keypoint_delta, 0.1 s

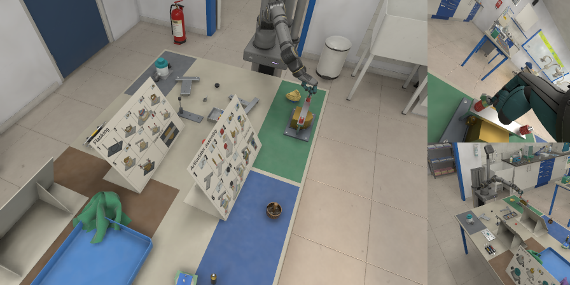R 457 885 1035, 15 98 -10, 78 -18 -59, 0, tips 18 37 68, 14 42 105, 5 36 63. Base. Camera 1032, -1 77 64, 100 1 0

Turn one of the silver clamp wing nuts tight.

R488503496496500499496501499t501500500i503487494m500500500 B500500500
